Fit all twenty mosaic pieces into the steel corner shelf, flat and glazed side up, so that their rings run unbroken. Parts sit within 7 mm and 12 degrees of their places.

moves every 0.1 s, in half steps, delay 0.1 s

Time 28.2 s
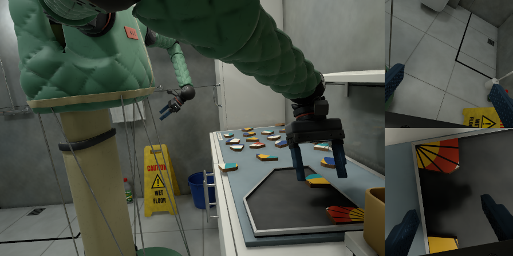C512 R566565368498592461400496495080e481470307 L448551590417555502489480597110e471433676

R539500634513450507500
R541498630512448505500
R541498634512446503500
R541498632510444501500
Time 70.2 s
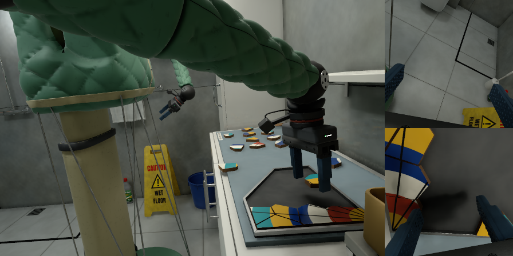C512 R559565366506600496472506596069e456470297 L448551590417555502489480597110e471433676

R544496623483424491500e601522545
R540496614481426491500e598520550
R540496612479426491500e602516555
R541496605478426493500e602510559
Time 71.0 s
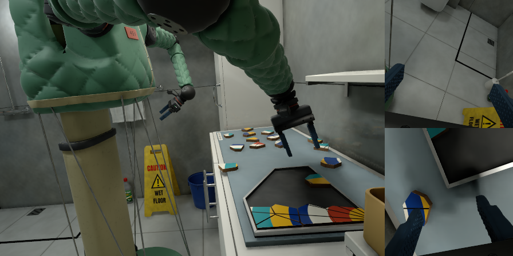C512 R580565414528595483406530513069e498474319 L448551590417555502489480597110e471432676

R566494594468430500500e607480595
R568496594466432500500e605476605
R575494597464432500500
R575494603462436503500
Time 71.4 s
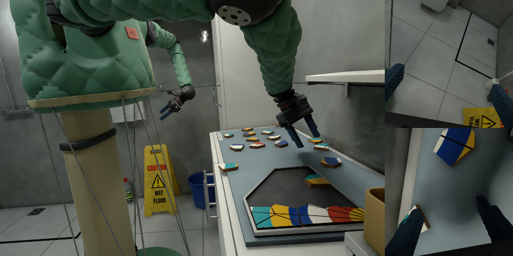C512 R595565435538589476413525457069e521470339 L448551590417555502489480597110e471433676

R577494607462438505500
R575496603466446504500
R571502595470454504500
R546512565482472503500
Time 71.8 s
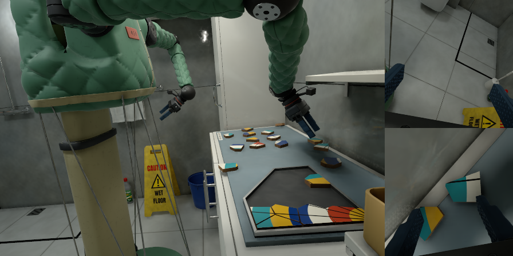C512 R612565457546584471440506420069e539464365 L449551591416555502489480597110e471433676

R524520534492488501500
R507514510
hold
hold
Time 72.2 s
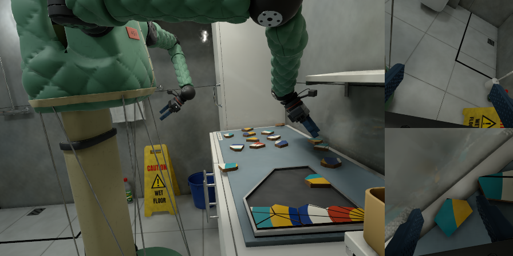C512 R618568464548582470447500415069e545464378 L448551590417555502489480597110e471433676

hold
R498508498500498500500
R500520498500496502500
R498524496
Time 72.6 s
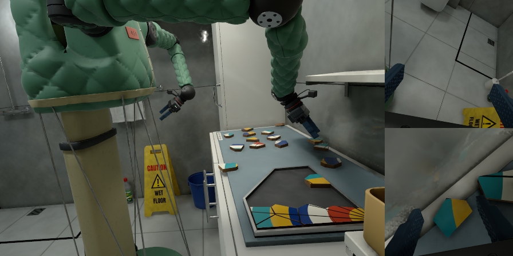C512 R618570464548582471448500415069e545465378 L448551590417555502489480597110e471433676

R498520498
R498514498
R498506498
R498502498
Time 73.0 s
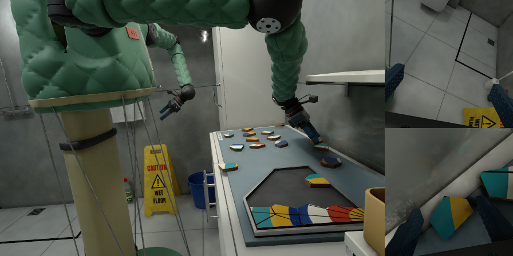C512 R618574464548583471449500414069e544467379 L448551590417555502489480597110e471433676

hold
hold
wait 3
R496496496
hold
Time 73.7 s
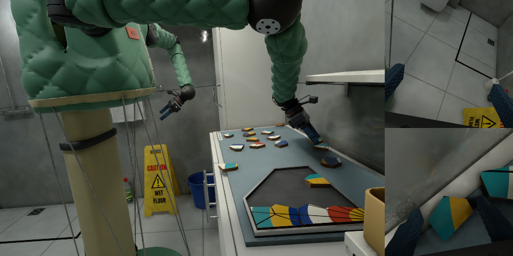C512 R618575464548583471449500414069e544468379 L448551590417555502489480597110e471433676

hold
hold
R498496498500500500478
hold
hold
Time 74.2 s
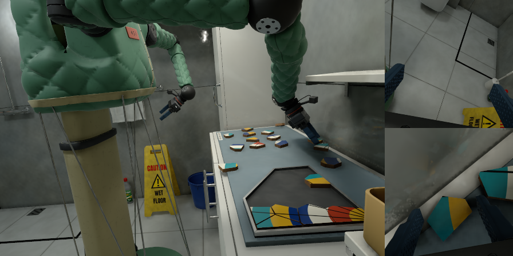C512 R618574464548583471449500414063e544468379 L448551590417555502489480597110e471433676

hold
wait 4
R498482498
R496464496500498500500
R483442479500492502500
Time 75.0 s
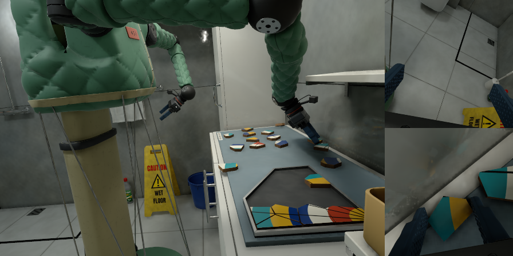C512 R618573464548583471449500414056e544467378 L448551590417555502489480597110e471433676

R467434454502486502500
R449450423502478504500
R433474400502472506500
R426490391502470506500
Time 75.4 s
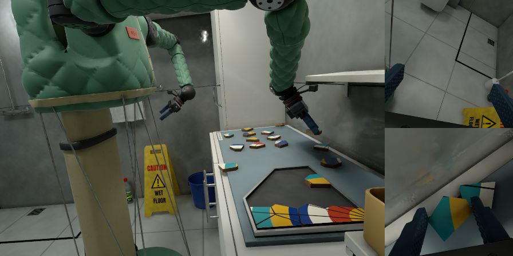C512 R612562455549584477458500409056e540457364 L448551590417555502489480597110e471433676

R422498389502466506500e430466388
R425500391500464504500
R425500395500464504500
R425498393502462502500
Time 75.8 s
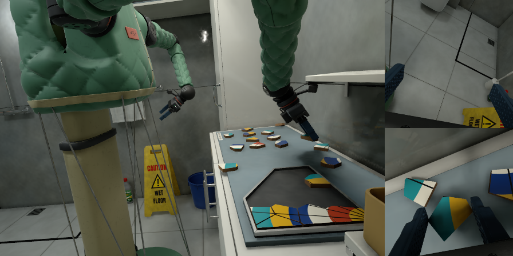C512 R596561432551586490481500402056e524449338 L448551590417555502489480597110e471432676

R423498391502462500500e397468401
R423496391502462498500e392470409
R425498393502464498500e388468415
R425500391502468496500e385472426 Le504506500
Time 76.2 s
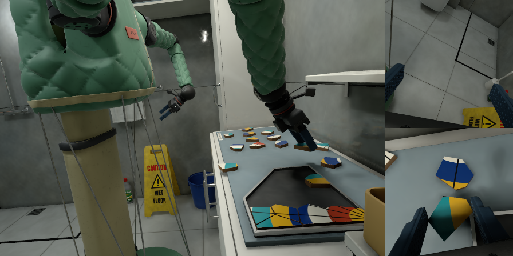C512 R580561410551586505509500400056e501443316 L448551590417555502489480597110e471432676

R427500393502470494500e381478434
R429510401502474496500e378504438
R440522416500480496500e382534450
R462532446500488498500e422550471
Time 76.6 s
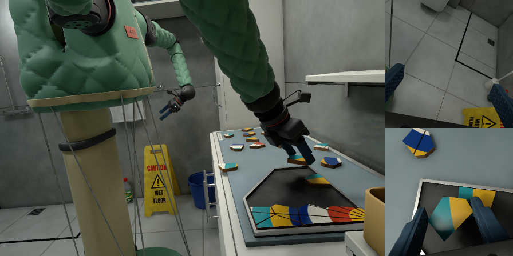C512 R565562388552584518531501405056e473439300 L448551590417555502489480597110e471432676

R487532479500494498500e471544492
R498524496e498528500
hold
hold
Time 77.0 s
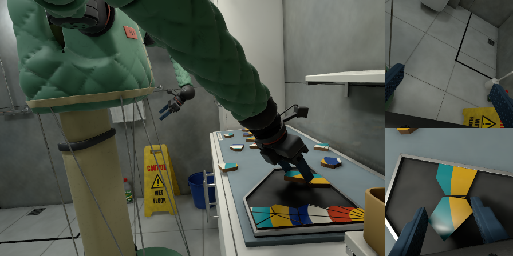C512 R560568381551583521537500407056e462448296 L448551590417555502489480597110e471433676

hold
hold
hold
R500504498
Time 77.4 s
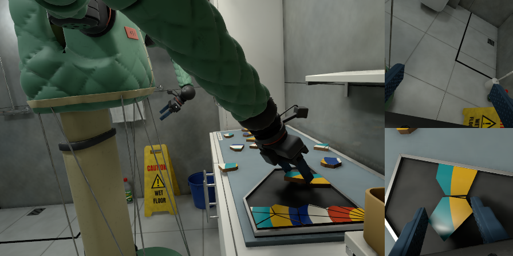C512 R560569381552583520537500407056e462448296 L448551590417555502489480597110e471432676

R500512498e504522504
R500516500e498530502
R498514498
R498510498
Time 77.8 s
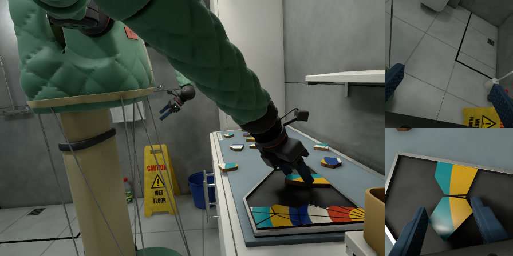C512 R561571381551583521537500407056e461452296 L448551590417555502489480597110e471432676

R498506500e498518500
Re494522500
hold
hold
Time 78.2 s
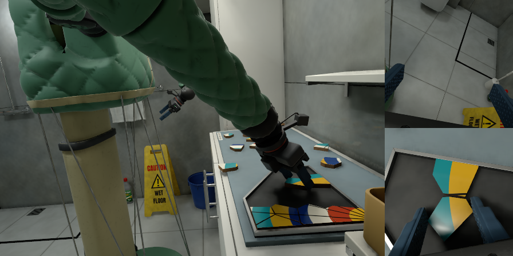C512 R561573381552583520537500407056e459455296 L448551590417555502489480597110e471432676

hold
hold
R498498500
R498500500
hold
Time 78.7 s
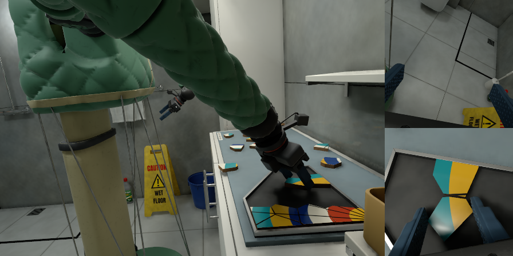C512 R561573381552583520537500407056e459456296 L448551590417555502489480597110e471432676

R498498500
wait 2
R498498500500502500510
R498498500500500500505
hold
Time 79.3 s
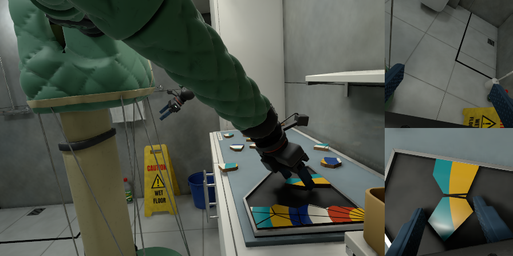C512 R561573381552583520536500407066e459456296 L448551590417555502489480597110e471432676

hold
hold
hold
R498484498500500500514e492508499
R502470502500504500500e488508497
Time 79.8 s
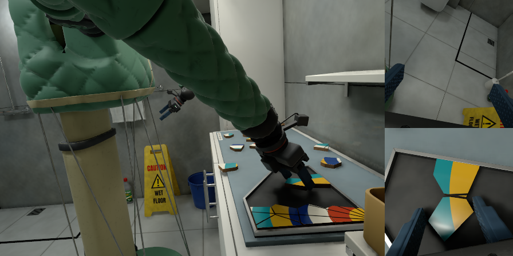C512 R561573381551583520537500407061e459456296 L448551590417555502489480597110e471432676

R517460511500514502500e508508503
R536458524498526504500e543508515
R553470537498538506500
R563484542498544506500
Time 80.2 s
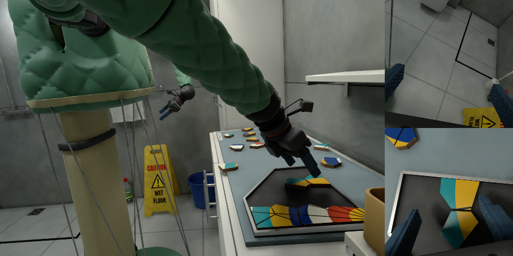C512 R566565384552585513524500403075e460457296 L448551590417555502489480597110e471432676

R561494540498546506500
R561494540498548502500
R555496536498546500500e592534554
R557498536498546496500e598518558
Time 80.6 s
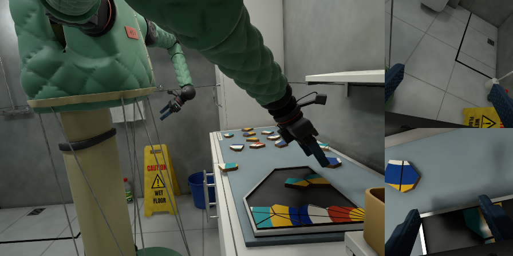C512 R580564393550586494489500401075e478464304 L449551590416555502489480597110e471432676

R559496538498548494500e599522566
R563496540497546492500e593528570
R561502542497542492500e585536572
R561506540497536492500
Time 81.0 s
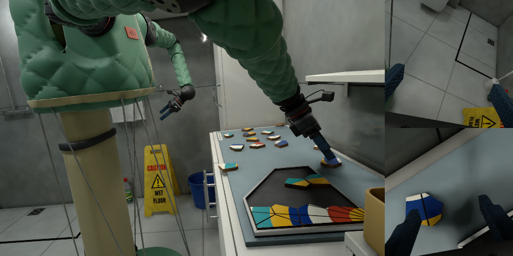C512 R593564402549584476457500410075e497469317 L448551590417555502489480597110e471432676

R540514527498522494500
R517518513
R502512502
hold
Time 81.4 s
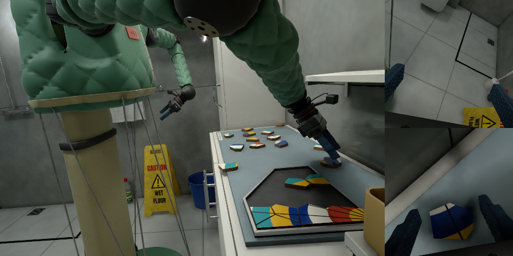C512 R601568407547582468445500417075e508475327 L449551590417555502489480597110e471432676

R498498498500500500500
hold
R500500500
R500508498
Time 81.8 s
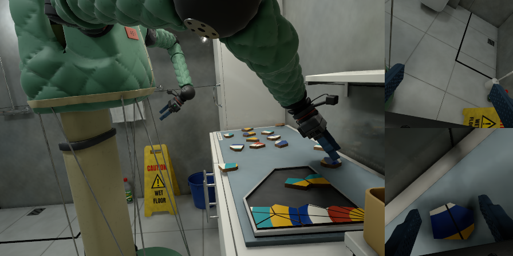C512 R601568407547582468445500417075e509475328 L448551590417555502489480597110e471432676

R498518498
R498524498
R498522498
R496516498
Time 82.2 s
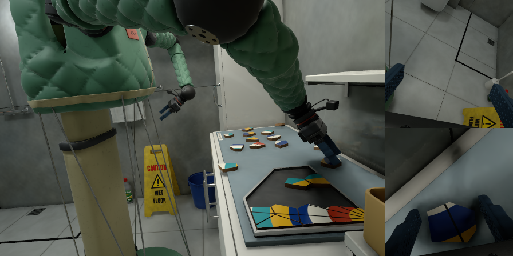C512 R602572407547582468445500417075e509477329 L448551590417555502489480597110e471432676

R496508500
hold
hold
hold
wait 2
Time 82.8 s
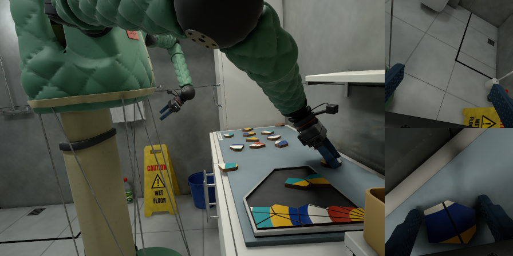C512 R601574407547582468445500417075e509478329 L448551590417555502489480597110e471432676

R498496496
hold
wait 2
R498498498502498500477
hold
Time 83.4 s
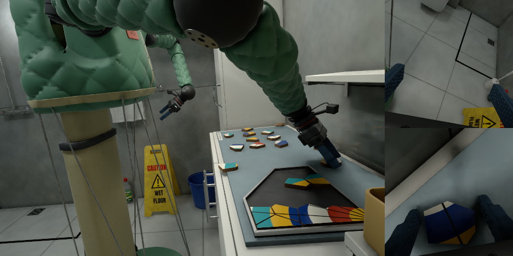C512 R601574407547582469445500417075e509478329 L448551590417555502489480597110e471432676

R498498498500500500500
hold
hold
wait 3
R498484498
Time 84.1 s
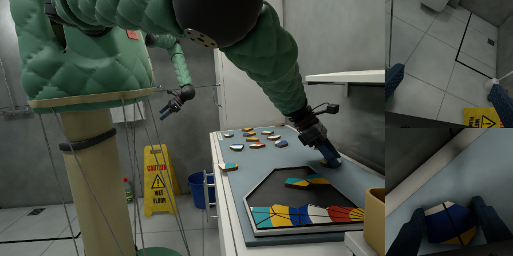C512 R601574407547583469445500416061e508478329 L448551590417555502489480597110e471432676

R496468498500502500500
R488450501502514502500
R474444506504528504500
R457452513504538504500
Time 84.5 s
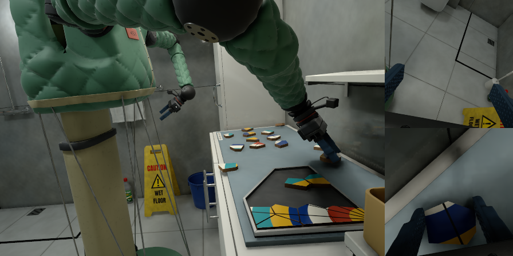C512 R600569407545583468442500419061e508476328 L448551590417555502489480597110e471432676

R441466520502544504500
R433482524502548504500
R431492525500548502500
R431500525498548500500
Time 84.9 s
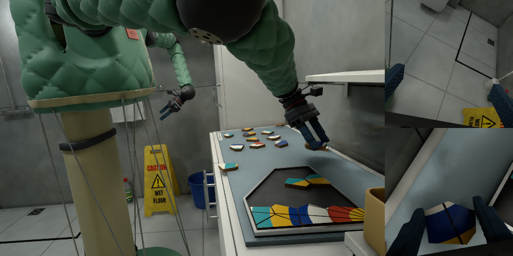C512 R591561410534585459423501437061e510478330 L448551590417555502489480597110e471432676

R429506525496548500500e518534535
R431516523494544500500e526516536
R441524522494536498500e537496538
R465532512496524498500e536486532
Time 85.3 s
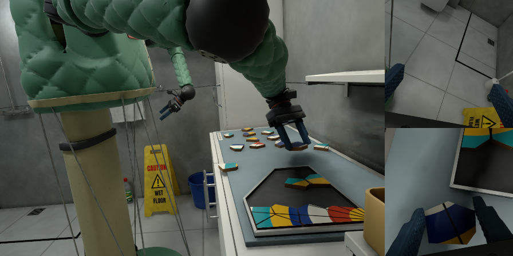C512 R575563416516584448404500470061e513483336 L448551590417555502489480597110e471432676

R486532503e524494522
R496518498
R496506498
hold
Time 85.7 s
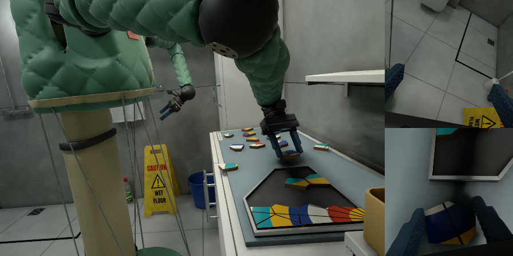C512 R571569418511583445402500481061e517482339 L449551590417555502489480597110e471432676

R498498498500502500500
R498496500
R498496500500500500500
R498498500
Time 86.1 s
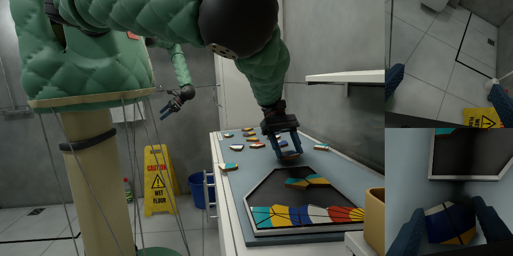C512 R571569418510583445402500482061e517482339 L448551590417555502489480597110e471432676

R498506498
R498514498502498500500
R498516498
R498514498
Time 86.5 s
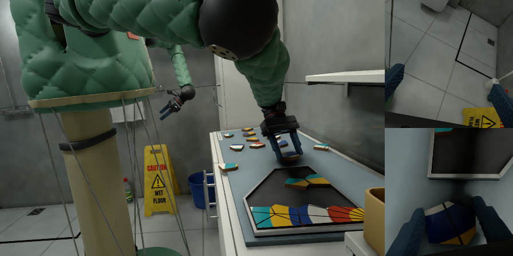C512 R571571418510583445402500481061e517483340 L448551590417555502489480597110e471432676

R498510498
R498506498
R498502500
R498500500
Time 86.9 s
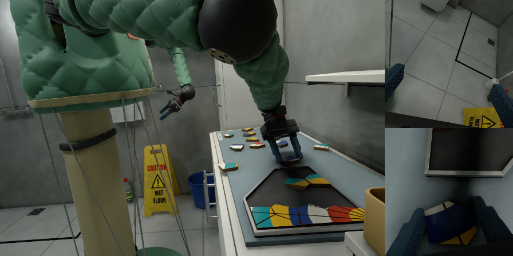C512 R571574418511583446402500480061e516484340 L448551590417555502489480597110e471432676

hold
hold
R498498498500500500510
R498498498500500500505
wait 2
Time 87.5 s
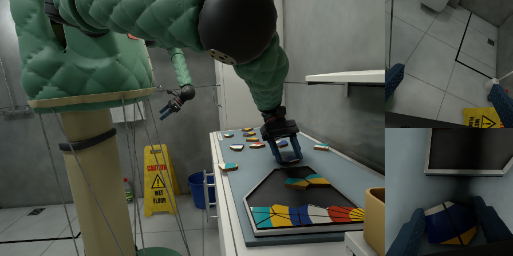C512 R571574418511583445402500480067e517484340 L448551590417555502489480597110e471432676

hold
hold
R498484498500500500508
R498474498
R498474500508500501500
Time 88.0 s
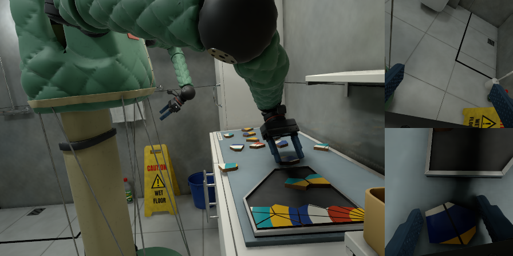C512 R571572418511583445402500480074e517484340 L448551590417555502489480597110e471432676

R496480502514500503500
R496484502518500503500
R496486502522500503500
R496488502524500504500
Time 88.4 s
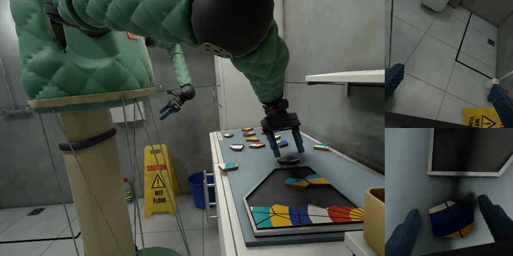C512 R571569419509588454402500480074e514482336 L448551590417555502489480597110e471432676

R498488502524500504500
R498488504526500504500
R496486504526500506500
R496488502524500506500
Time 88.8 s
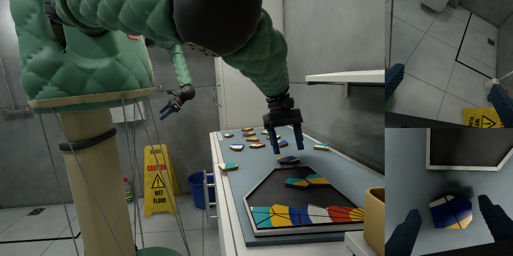C512 R571567420506596472402500480074e508481330 L448551590417555502489480597110e471432676

R498490500524500504500
R498494498524500504500
R498500494522500505500
R498504496520500503500
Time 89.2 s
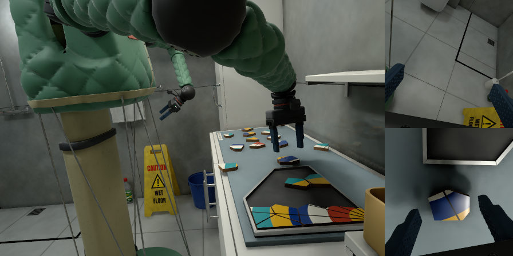C512 R571565420502599489402500480074e502481325 L448551590417555502489480597110e471432676

R498510498518500503500
R498518500512500501500
R498522500
R498514500
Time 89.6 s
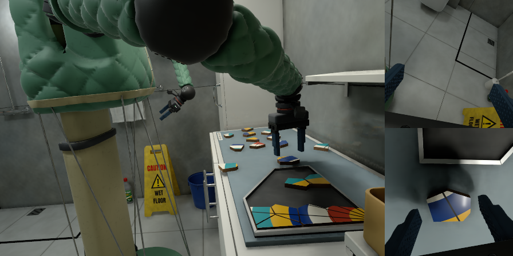C512 R571569420500600500402500480074e497483322 L448551590417555502489480597110e471432676

hold
R498498498
hold
R496498498
R496506498502502502500
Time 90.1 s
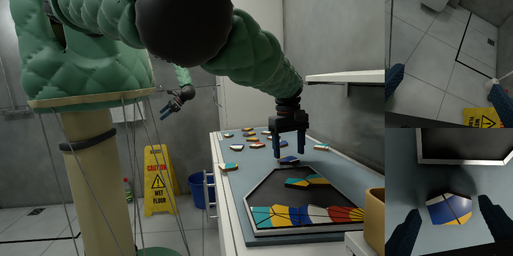C512 R571570420500600500402500480074e497484322 L448551590417555502489480597110e471432676

R496512500
R498516500
R498514500
R498510498
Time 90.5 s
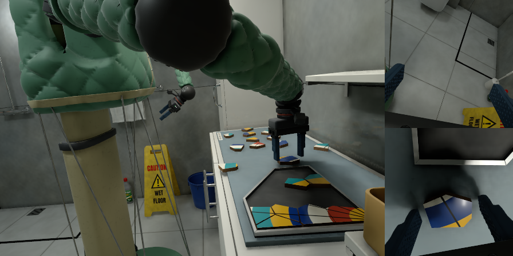C512 R571572420499600500402500481074e497486322 L448551590417555502489480597110e471432676

R498504498
R498502498
hold
hold
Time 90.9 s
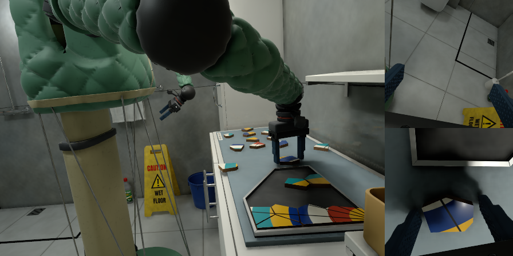C512 R571575420499600500402500481074e497487323 L448551590417555502489480597110e471432676

hold
R498496498500500500478
hold
hold
hold
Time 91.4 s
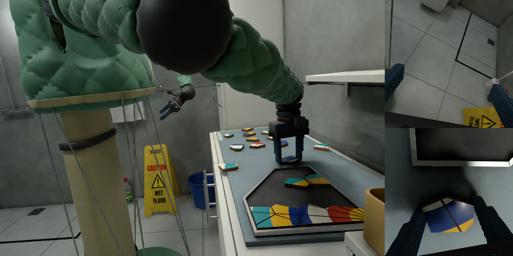C512 R571575420499600500402499481061e497486323 L448551590417555502489480597110e471432676

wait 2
R498484498
R498470496
R497450480500504498500
R493440458500508500500
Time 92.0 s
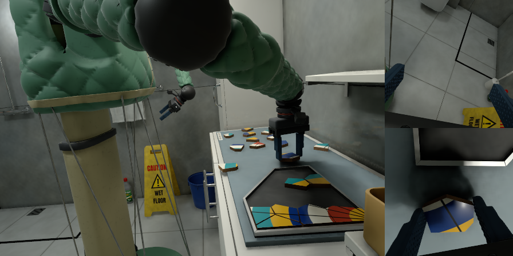C512 R571571419500600500402500481061e497485322 L448551590417555502489480597110e471432676

R493450422500510500500
R493470392502514500500e447464453
R492488376502516500500
R494496378500516502500
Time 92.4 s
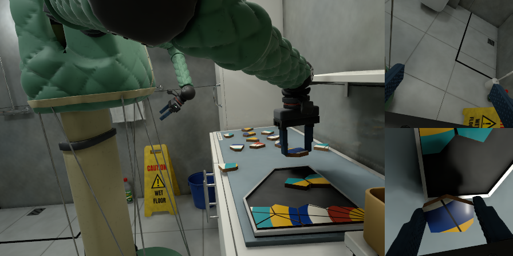C512 R570562402500600501400500491061e487478313 L448551590417555502489480597110e471432676

R492500378500516502500
R492502380500516500500
R493510390500514498500
R494518406500510500500
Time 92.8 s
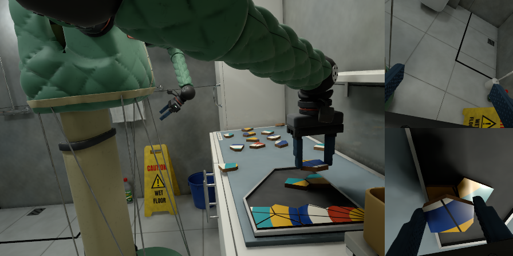C512 R568563376499600501400499502061e473473304 L448551590417555502489480597110e471432676

R496526444
R497528478498502500500
R498518498
Re510500503
